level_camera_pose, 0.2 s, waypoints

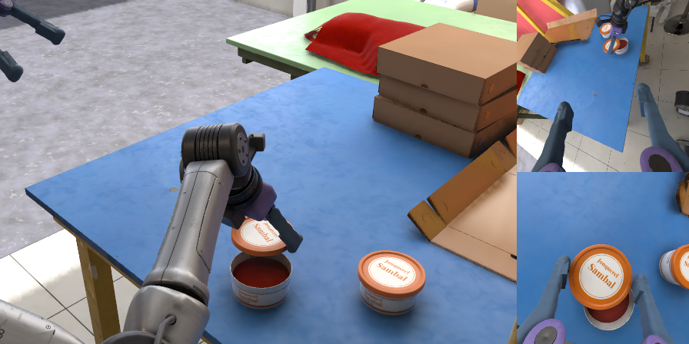R 11 541 732, 29 87 41, 82 0 -58, 97. L -338 314 872, 75 66 -11, -29 17 -94, 100. Camera 619, 0 52 86, 100 -1 0
R503635433529587541582500442097 L416579468575566489471517406100

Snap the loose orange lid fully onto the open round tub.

R502636427529587541582500442088 L415578468
